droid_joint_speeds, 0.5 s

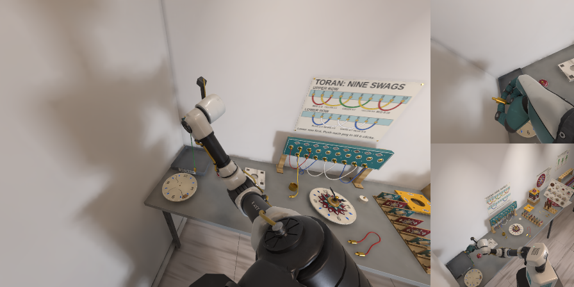R joints 37 32 120 18 -105 119, 546 -378 431, 82 37 -44, 17 -89 -43, 1, tips 18 34 106, 19 57 108, 7 45 63, -10 43 56, -22 42 51. Torso joints 417. Base. Head -45 35. Camera 57 -67 717, 58 -58 -58, -71 -71 0

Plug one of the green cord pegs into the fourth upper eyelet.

[-0.02, 0.05, 0.00, 0.05, 0.03, 0.03, 1.00, 0.000, 0.000, 0.000, 0.000, 0.000, 0.000, 0.000, 0.000, 0.000, 0.000, 0.000, 0.000, 0.000, 0.000, 0.000, 0.000, -0.001, -0.029, -0.110, 0.00, 0.00]
